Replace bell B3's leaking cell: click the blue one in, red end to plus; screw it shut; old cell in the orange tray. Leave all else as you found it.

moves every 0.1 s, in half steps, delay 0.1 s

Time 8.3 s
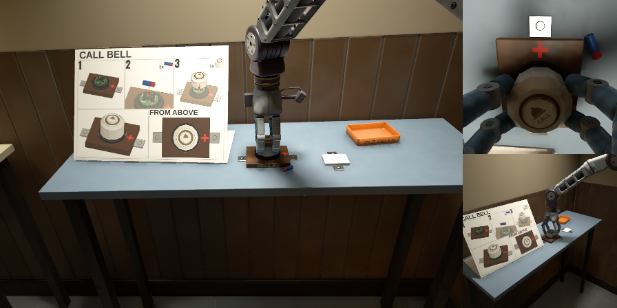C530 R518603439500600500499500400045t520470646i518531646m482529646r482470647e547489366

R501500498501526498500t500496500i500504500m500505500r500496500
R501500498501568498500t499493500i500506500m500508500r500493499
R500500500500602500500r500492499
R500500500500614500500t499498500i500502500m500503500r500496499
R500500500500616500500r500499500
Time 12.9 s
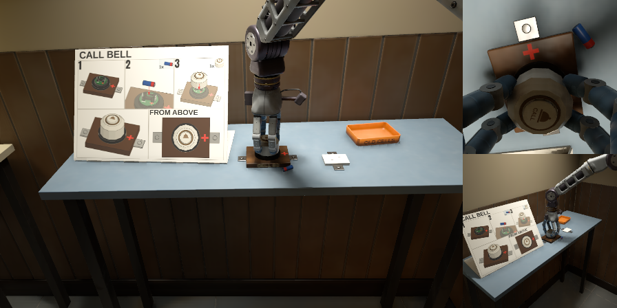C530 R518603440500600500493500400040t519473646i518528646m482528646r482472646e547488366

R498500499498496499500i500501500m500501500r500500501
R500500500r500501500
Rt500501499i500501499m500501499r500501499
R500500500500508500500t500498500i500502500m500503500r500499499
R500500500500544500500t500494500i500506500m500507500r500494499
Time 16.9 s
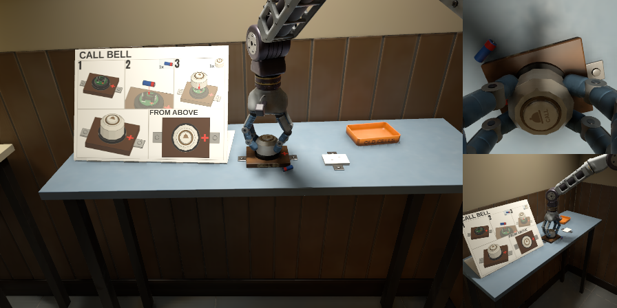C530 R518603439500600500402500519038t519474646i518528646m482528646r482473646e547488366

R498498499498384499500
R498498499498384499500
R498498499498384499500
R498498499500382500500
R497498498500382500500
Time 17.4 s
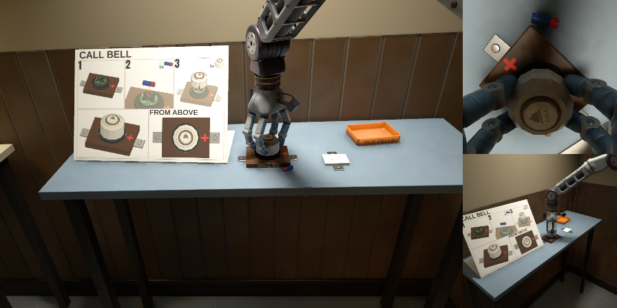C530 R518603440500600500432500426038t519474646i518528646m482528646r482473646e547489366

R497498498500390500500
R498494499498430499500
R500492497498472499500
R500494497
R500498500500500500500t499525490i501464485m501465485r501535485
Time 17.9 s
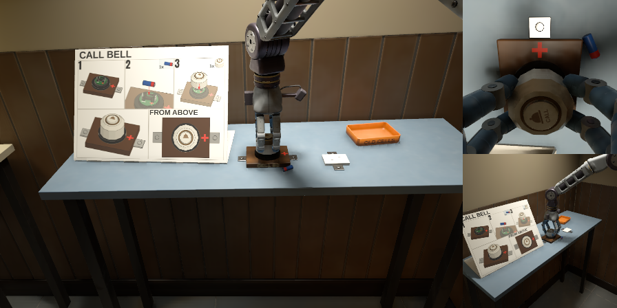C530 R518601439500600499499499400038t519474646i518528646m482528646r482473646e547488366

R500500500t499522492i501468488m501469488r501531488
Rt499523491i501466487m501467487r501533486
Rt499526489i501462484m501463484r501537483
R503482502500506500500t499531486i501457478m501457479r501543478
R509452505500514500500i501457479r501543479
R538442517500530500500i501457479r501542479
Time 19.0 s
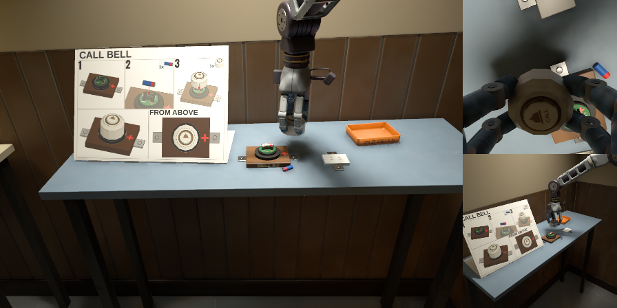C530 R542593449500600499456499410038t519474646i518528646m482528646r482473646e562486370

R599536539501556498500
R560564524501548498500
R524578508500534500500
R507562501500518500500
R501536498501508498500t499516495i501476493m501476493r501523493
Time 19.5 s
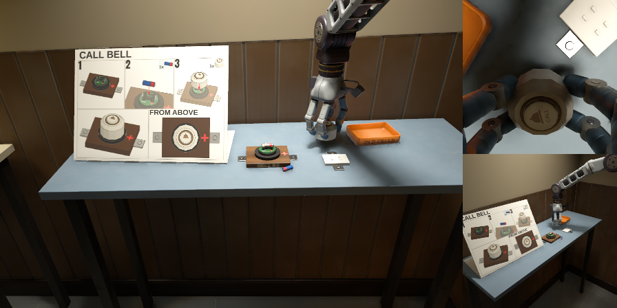C530 R559604456500600499425499434038t519474646i518528646m482528646r482473646e569495375

R498516499t500499500i500499500m500499500r500501500
Ri500501500m500501500r500499500
hold
Rt500501500
Rt500500499i500501500m500501500r500500499
Rt500496500i500504500m500504500r500496500
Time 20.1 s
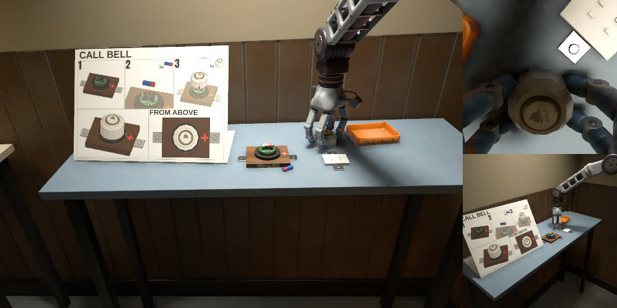C530 R559609456501600500423500437044t520471646i518531646m482531646r482470646e569497376

Rt499490500i500509500m500509500r500491500
Rt499489500i500509500m500510500r500490500
Rt499494500i500505500m500505500r500494500
hold
R500486500
R500454500
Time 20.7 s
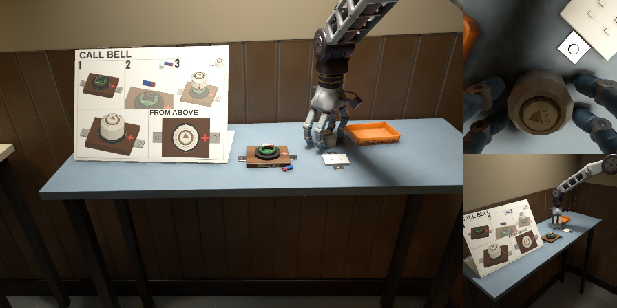C530 R559609456501600500423500437063t518461646i518539646m482540646r482461646e569498376

R485432496500492500500t500503500i500497500m500497500r500503500
R451438485500474500500t500506500i500494500m500494500r500506500
R414462471499454502500t500509500i500491500m500491500r500509500
R385484458499440502500t500510500i500489500m500489500r500511500
R373498454500432500500t500511500i500488500m500489500r500512500
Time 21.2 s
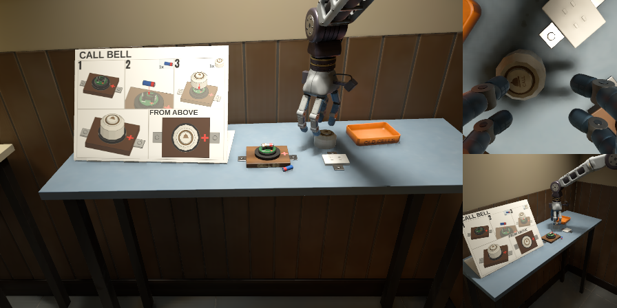C530 R550597453500600500434500425052t518467646i518534646m482534646r482466646e565489372

R369504453500430500500t500511500i500489500m500489500r500511500
R375502455500432500500t500505500i500495500m500495500r500505500
R390502459499440502500t500510497i500485496m500485496r500515496
R413502468499454502500t500501500i500499500m500499500r500501500
R454502484500476500500t500502501i500498501m500498501r500502501
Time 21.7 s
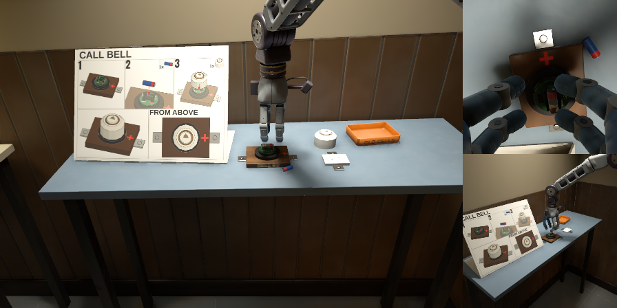C530 R519597442500600500486500401023t518481646i518519646m482520645r482481646e548487366

R487500495500492500500t500504499i500493498m500494498r500507498
Rt500499501i500501501m500502501r500499501
Rt500499501i500502501m500501501r500498501
Ri500504502
R500510500500502500500
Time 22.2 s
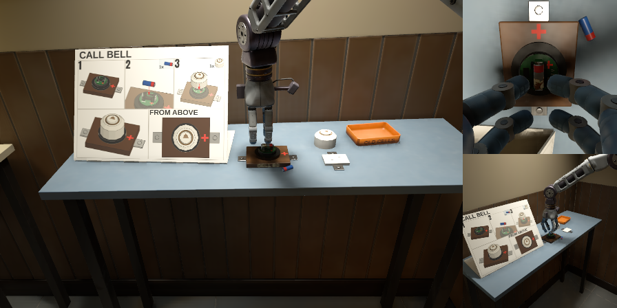C530 R513597439500600500498500400019t518482647i518517646m482518646r482483646e545487365

R500524503500504500500
R500532503
R500530500t500502500i500499500r500501500
R500518500t500505500i500495500m500496500r500504500
Rt500506500i500495500r500505500
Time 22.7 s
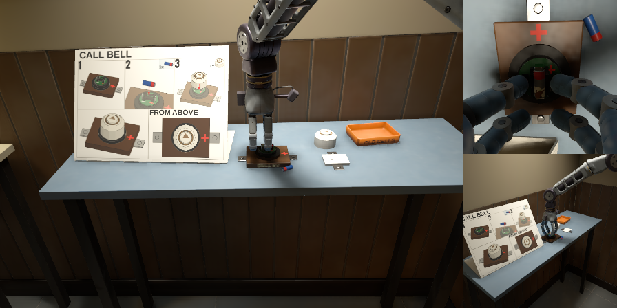C530 R514603440500600500496500400018t518484647i518517647m482518646r482483647e544491366

Rt500506500i500495500m500495500r500505500
Rt500506500i500495500m500495500r500505500
Rt500503500i500495500m500495500r500505500
Rt500500499i500499499m500495500r500505500
Ri500500499m500495500r500505500
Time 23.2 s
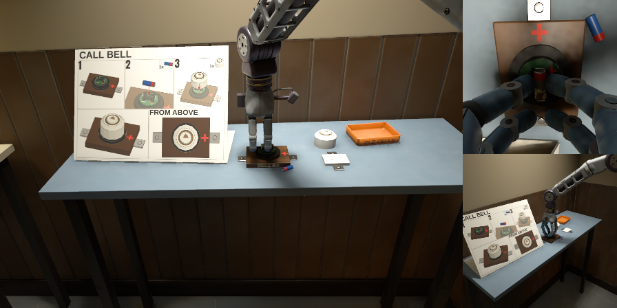C530 R514603440500600500496500400008t518489648i518512647m482510647r482490647e545491366

Rm500495500r500505500
Rt500504498i500495498m500496498r500504498
Rt500516493i500478490m500480489r500520488
Rt500526486i500464478m500467477r500533476
Rt500530482i500460472m500462471r500538471
hold
R498498499
R498488499r500536472
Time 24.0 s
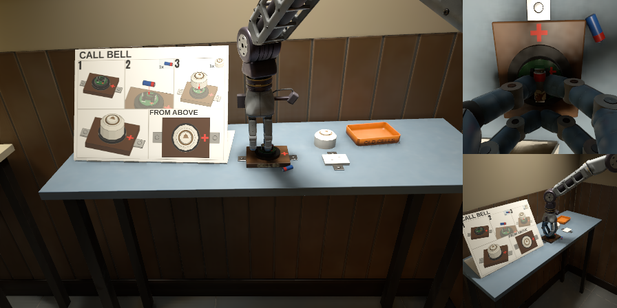C530 R514603440500600500496500400003t518491646i518510646m482505645r482496645e545491366

R500476500
R500460500
R500458500
R500476500
hold
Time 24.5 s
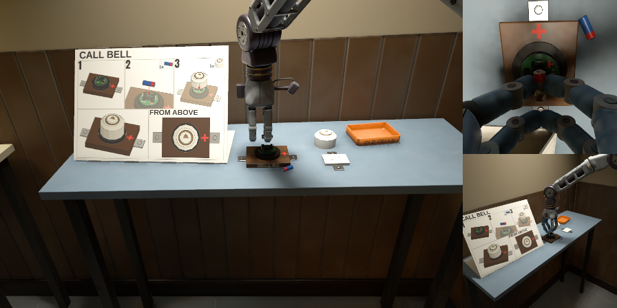C530 R514597440500600500496500400003t518491646i518510646m482505645r482496645e545487365

hold
R533500510504518501500
R568500520510538503500
R602498529515554504500
R612500532519562505500
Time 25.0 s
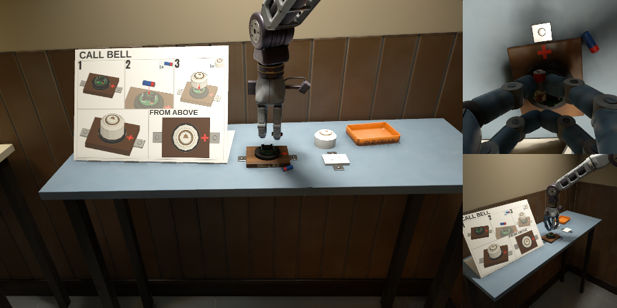C530 R522596442499600504479504402003t518491646i518510646m482505645r482496645e549485365

R621500534521566506500
R623502535521568509500
R623502535519566512500
R623504535519566515500
R621504534520566516500
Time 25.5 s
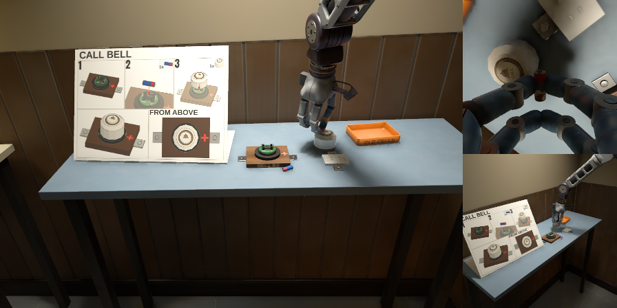C530 R556597452499597523424514436003t518491646i518510646m482505645r482496645e568478365

R621506534519564518500
R621508534518562519500
R618510534520560520500
R602508529518554519500
R581504523513542515500
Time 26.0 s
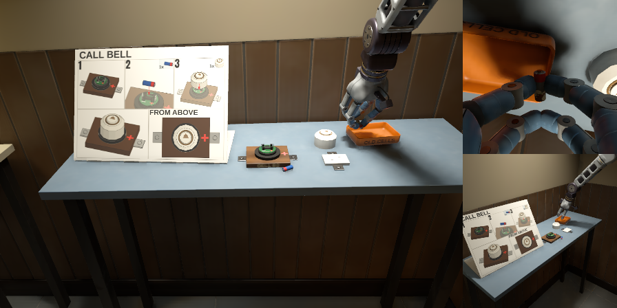C530 R585599461500592539401505486003t518491646i518510646m482505645r482496645e584478367

R546502513507524511500
R518500506
R502500501
R500500500
hold
R503512500501500498500
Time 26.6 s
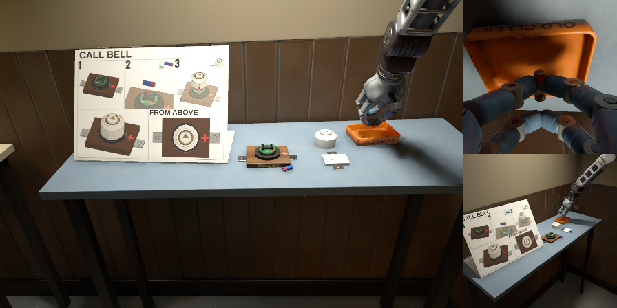C530 R591599463500591542400501497003t518491646i518510646m482505645r482496645e587479367

R509530502
R512544501501500498500
R507542501
R502528501t500515492i500478489m500479488r500520488
R499514502t500501500i500499500m500499500r500501500
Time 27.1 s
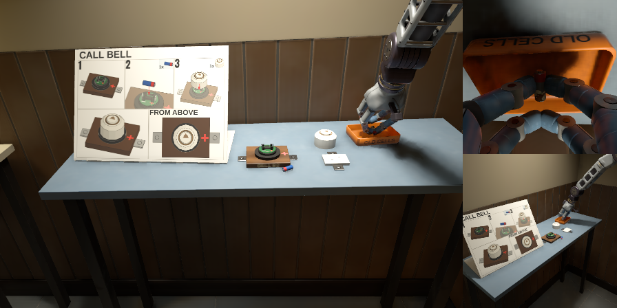C530 R593607463501590543400502497003t518491646i518510646m482505645r482496645e588484370

Rt500499500i500501500m500501500r500499500
hold
Rt500500499i500500499m500500499r500500499
Rt500500499m500500499
Rt500496500i500504500m500504500r500496500
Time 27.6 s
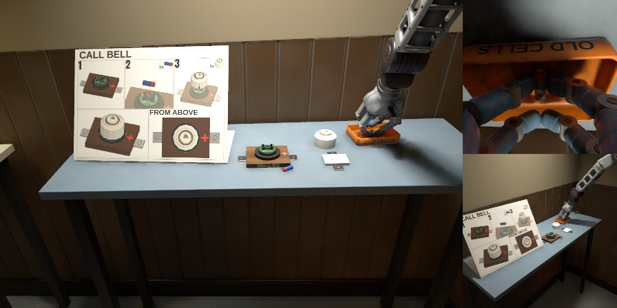C530 R593608464501590543400502497008t518488646i518513646m482508646r482493645e588484370

Rt500494500i500505500m500507501r500492501
Rm500507501r500492501
Rt500499501i500502501m500505501r500494501
Ri500499501
R501490498t500501500
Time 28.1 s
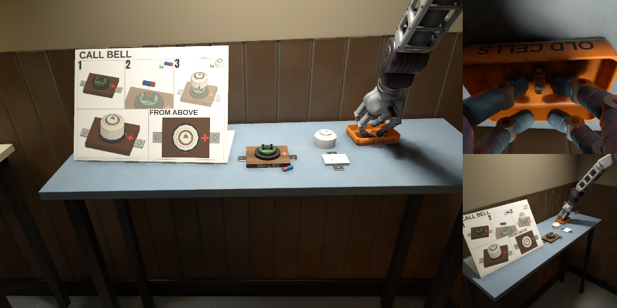C530 R593608463501590543400502497019t518483646i518518646m482515646r482486646e588484370

R501474498i500499500m500501500r500499500
R500460500
R499456502
R499468502
R500482500
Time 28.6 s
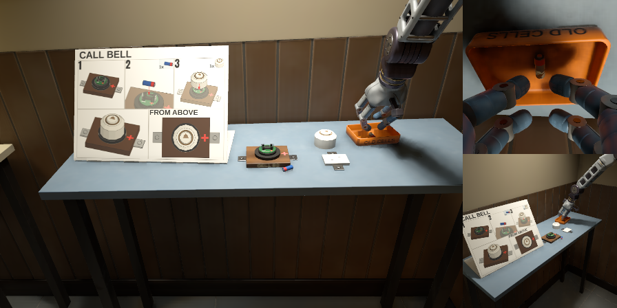C530 R593600463501590543400502497016t518484646i518516647m482516646r482484646e588479367

hold
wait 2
Rt500499500m500501500r500499500
Rt500491503i500508503m500509503r500491503
Rt500474506i500527505m500527505r500473505
Rt500456503i500545503m500545503r500455503
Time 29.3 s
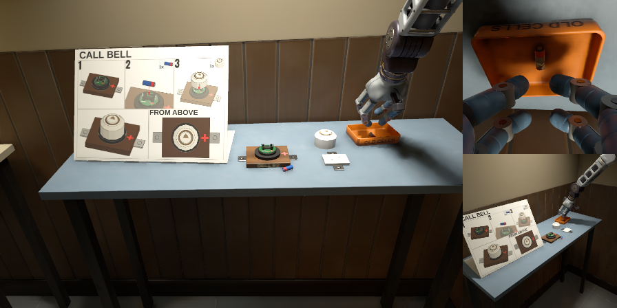C530 R593599463501590543400502497021t518481647i518518647m482518647r482482647e588479367

Rt500457498i500547497m500547497r500453497
Rt500469495i500533495m500532495r500467495
Ri500516495
Rt500494498
Rm500502499
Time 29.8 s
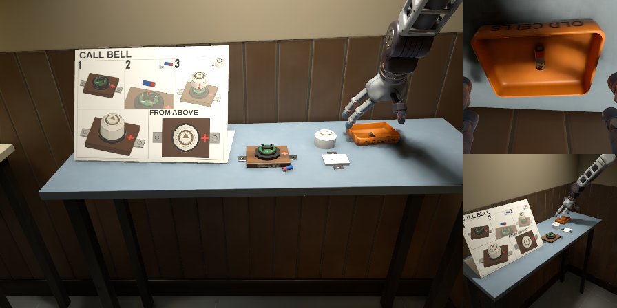C530 R593599463501590543400502497126t518427648i518573647m482573647r482427647e588479367

R497500498500502500500t500502499i500499499m500499499r500501499
R483500489497518508500t500506500i500495500m500496500r500505500
R468500480494538518500t500509500i500492500m500492500r500508500
R454500471492554524500t500510500i500491500m500491500r500510500
R445500467490564525500t500509500i500490500m500490500r500510500
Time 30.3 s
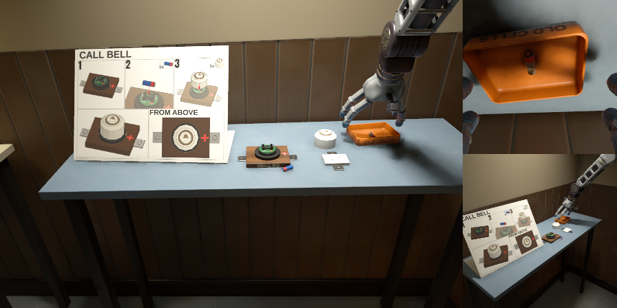C530 R590599461501591541400497509120t518432647i518568647m482569647r482431647e586478366

R440500463489568527500t500507500i500490500m500490500r500510500
R440500463489570527500t500505500i500490500m500489500r500510500
R441500462487570526500t500505500i500489500m500489500r500510500
R439500465487570523500t500506500i500489500m500490500r500510500
R442502464488572521500t500507499i500488495m500490496r500510497
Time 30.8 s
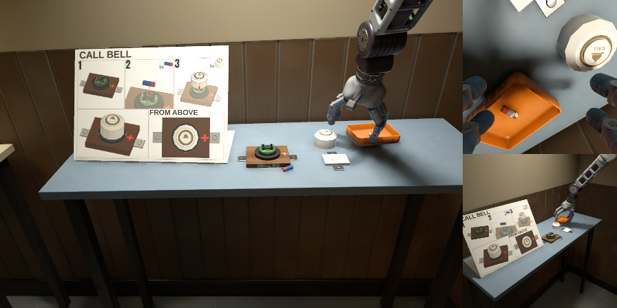C530 R575599452501595532425480563092t518444647i518552647m482552647r482447647e578475364

R440502463488572521500t500508500i500489491m500489492r500511493
R441500462490572520500t500508499i500489487m500489488r500511489
R440500463488574519500t500508495i500490488m500490487r500510486
R440500463488574516500t500508491i500490492m500490491r500509490
R440502463489574514500t500509489i500496497m500496496r500505495
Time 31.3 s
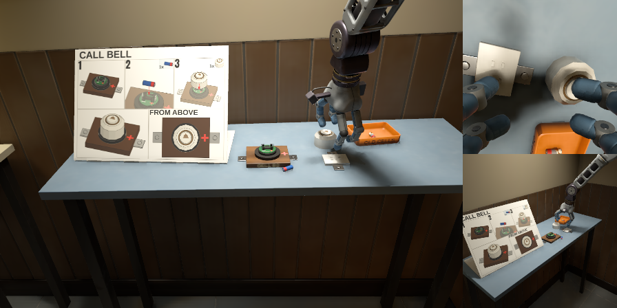C530 R559599441501598520488480597057t518458644i518531632m482532633r482467633e568473361

R440502463489574511500t500509489i500497500m500497499r500504499
R438502462489574511500t500510493i500498500m500497500r500504500
R438500462489574511500t500507498i500499500m500498500r500501500
R440500463488574509500t500501503i500491497m500491497r500509497
R440502463488574506500t500494502i500499500m500499500r500501500
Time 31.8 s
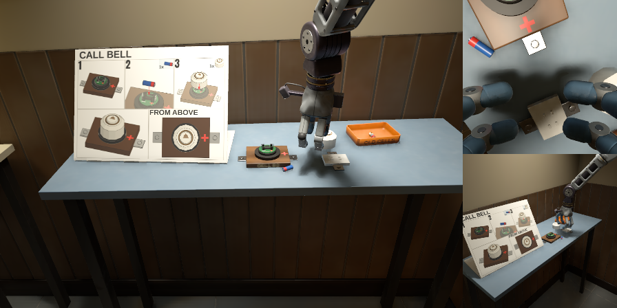C530 R545600432501599511546490588040t518472632i518527631m482527631r482473631e561472360

R440502463488572506500t500498497
R449500468490564503500t500502496
R458502475493550502500
R475502486494530501500t500502500
Rt500504500i500498499m500498499r500502499
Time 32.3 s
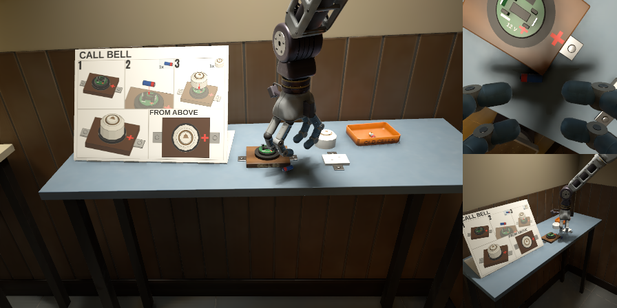C530 R530600423501600501588499547039t518471630i518526631m482526631r482474631e553473358

R500500500t500503500i500501500m500501500r500500499
Ri500501500m500501500r500499500
Ri500501500m500501500r500499500
R504514495500498500500
R509540489502496501500
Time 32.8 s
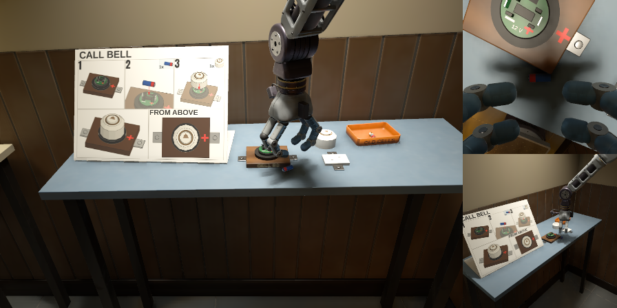C530 R530601423501600500589499545036t518474630i518526630m482526630r482474630e553474358

R511560486499494502500
R509566489499496502500
R504554495
R500540497
R498522499t500503500i500497500m500497500r500503500
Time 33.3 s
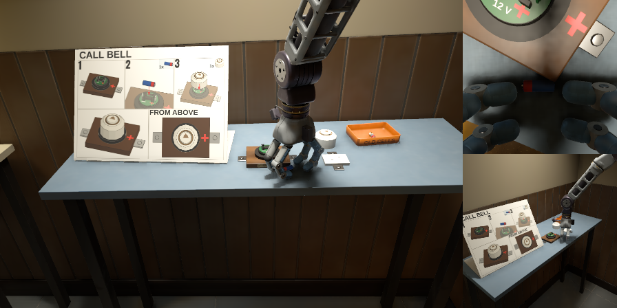C530 R532614421500600500588500548036t518474630i518526630m482526630r482474630e552480363

Rt500505500i500495500m500495500r500504500
Rr500504501
Ri500496501m500496501r500504501
Rt500502501i500496501m500496501r500504501
Rt500497500i500500501m500495500r500505500
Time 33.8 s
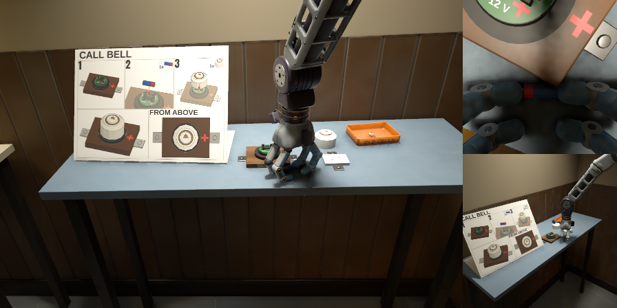C530 R531615421500600500588500548027t518479630i518521630m482521630r482479630e552481363

Ri500501500m500495500r500505500
Rm500495500r500505500
Rm500495500r500505500
Rm500495500r500505500
Rm500495500r500504500
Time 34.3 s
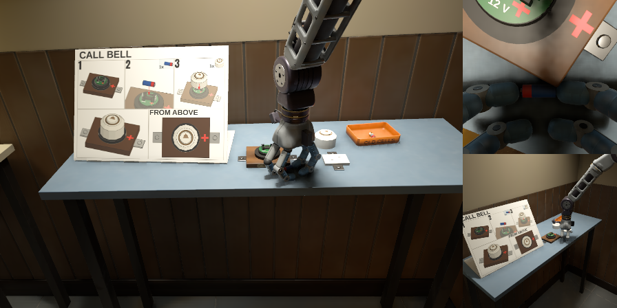C530 R531615421500600500588500548029t518476630i518521630m482514630r482486630e552481363

Rm500496501r500504501
Rm500496501r500504501
Rm500495501r500504501
Rm500495500r500505500
Rt500504500i500499500m500499500r500501500
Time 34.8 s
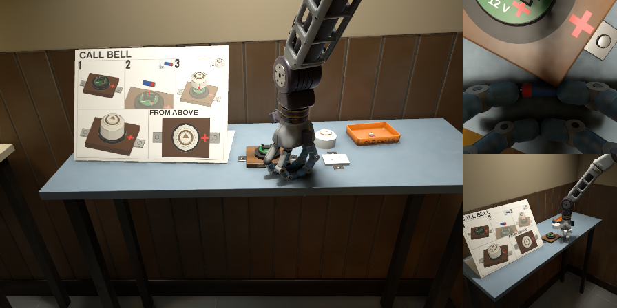C530 R531615421500600500588500548030t518476630i518522630m482507631r482492631e552481363

Rt500507499i500496499m500497498r500503498
R500502500t500508498i500492497m500494496r500506496
R500500500
Rt500505498r500506497
R503498500500498500500t500505499
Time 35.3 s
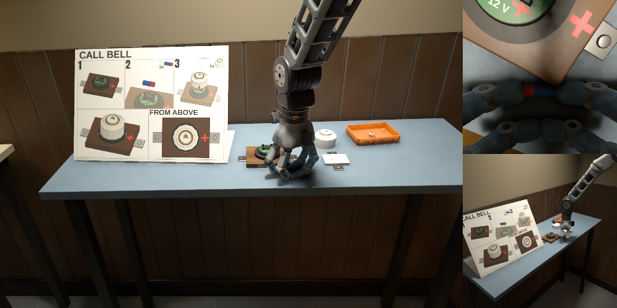C530 R531615421500600500588500548024t518481630i518520630m482505630r482494629e552481363

R508496496500488500500i500493498
R516494492500476500500
R521494493500456500500
R521496496500440500500t500503499i500495499m500496499r500504499
R520498500500428500500i500496499m500497499r500503499
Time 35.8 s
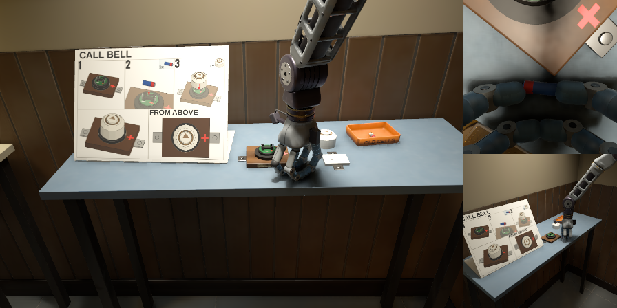C530 R535614420500600500571500571023t518481631i518520630m482506630r482494630e554479363

R518500504500424500500t500504498i500495498m500496498r500504498
R516500505500424500500i500495498
R515502504500426500500i500494497m500495497r500505497
R512504504500442500500t500505497i500493497m500494497r500506497
R508508503500462500500
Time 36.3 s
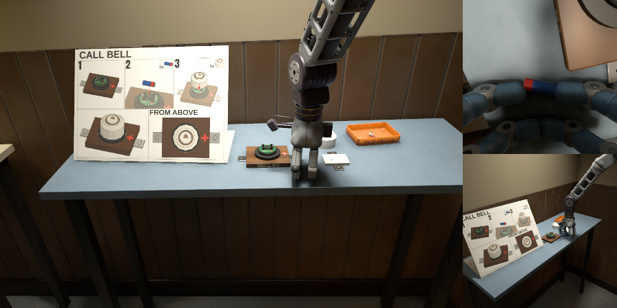C530 R539614420499600500520500598022t518481631i518520630m482506630r482494630e556479363

R504506501500480497500t500504498i500495498m500495497r500505497
Rt500503499i500496499m500496498r500504498
Rt500503499i500495499r500505498
Ri500494498m500495497r500505497
Rm500494497r500506497
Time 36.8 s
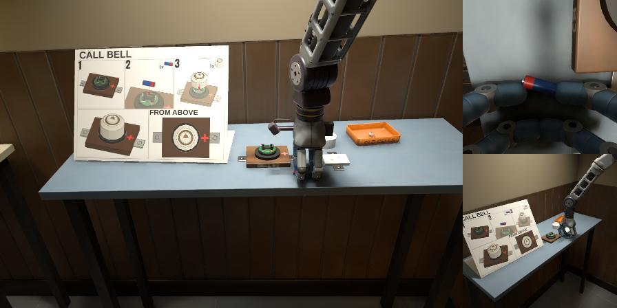C530 R540615421500600500508500600018t518484630i518518630m482506630r482494630e556479364

Rt500503500i500496499m500493497r500507497
Rt500502501i500501502m500499500r500501500
Rt500505501i500498502r500502500
Rt500505501i500497502
Rt500505501i500496501
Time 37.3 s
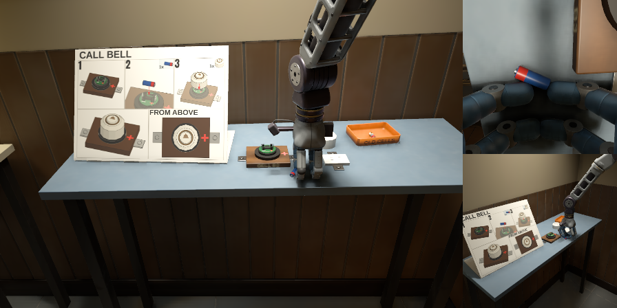C530 R540615421501600500508500600009t518489630i518514630m482506631r482493631e556479364

Rt500497500i500501500m500507499r500493499
Rt500492501i500505500m500511500r500490500
R500492500502504501500t500490500i500507500m500511500r500489500
R498476499502508501500t500494500
R496466499500524500500
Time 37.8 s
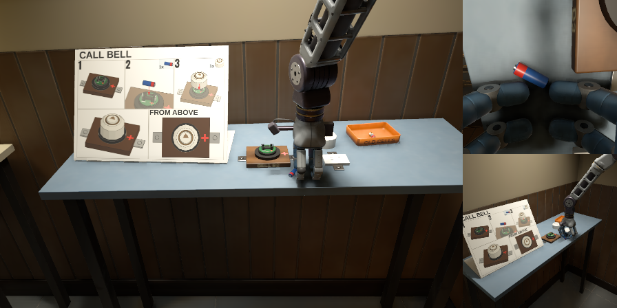C530 R540614420500600501509499600018t518483631i518516631m482516631r482484631e556479363

R493468499499546502500
R491478498499568502500
R488484496500580500500
R485486496500584500500
R485486496500586500500
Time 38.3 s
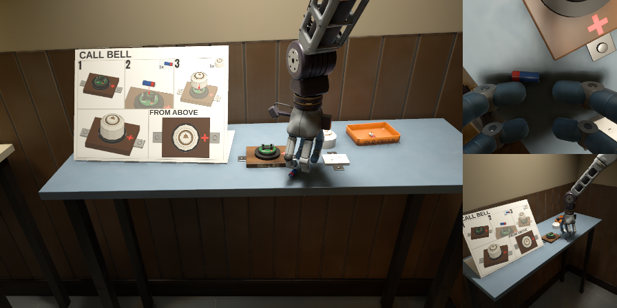C530 R537608420500600500556500583021t518481631i518518631m482518631r482482631e556475360

R487486497500586500500
R487486497500586500500
R488486496500586500500
R488486496500586500500
R488486496500586500500
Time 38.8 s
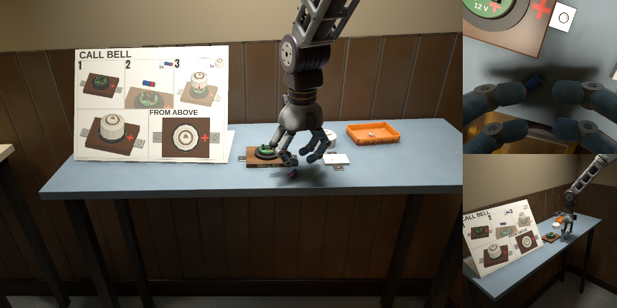C530 R534604419500600500598500522021t518481631i518518631m482518631r482482631e555473358

R487486497500586500500
R487486497500580500500
R490488497500570500500
R492492497500552500500
R497498498500528500500
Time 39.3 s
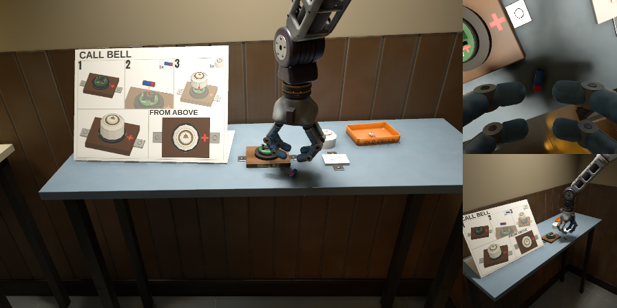C530 R531601418500600500588500452021t518481631i518518631m482518631r482482631e553471356

hold
hold
hold
R494524495500506500500
R487550487500510500500
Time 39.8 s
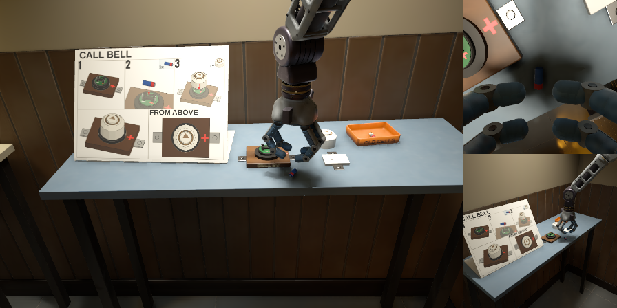C530 R531601418500600500586500449021t518481631i518518631m482518631r482482631e553471356

R487564487500510500500
R493556492
R498544499
R500530500t500503500i500498500m500498500r500502500
R500514500t500507500i500495500m500495500r500505500
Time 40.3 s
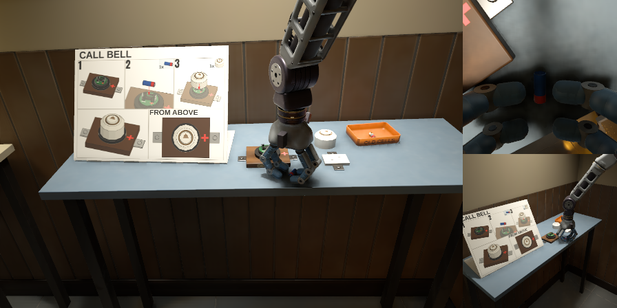C530 R529614416500600500583500444021t518482631i518518631m482518631r482482631e550478361

Rt500506500i500495500m500495500r500505500
Ri500495500m500495500r500505500
R500502500t500503500i500495500m500495500r500505500
Ri500495500m500495500r500505500
R500502500500502500500t500498500i500499500m500495500r500505500
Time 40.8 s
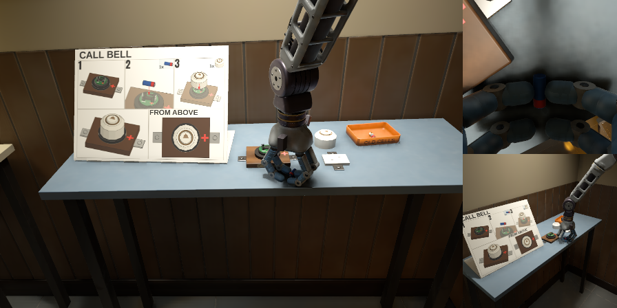C530 R529615416500600500583500444007t518489631i518512631m482511631r482489631e550479361

Rm500495500r500505500
R500502500500500500500m500495500r500505500
Rt500503499i500496498m500498498r500502498
Rt500506497i500493496m500496496r500504496
Ri500492496m500495496r500505496
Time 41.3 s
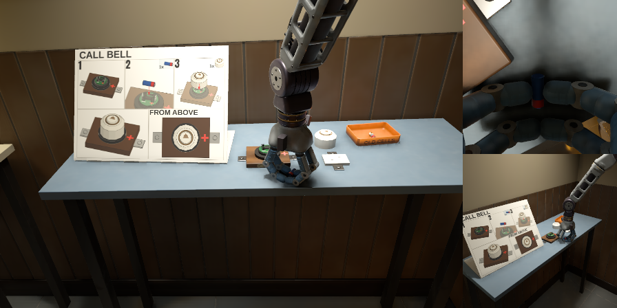C530 R529615416500600500582500443007t518488630i518510630m482507630r482493630e550479361

Ri500493497
hold
hold
hold
R500494500
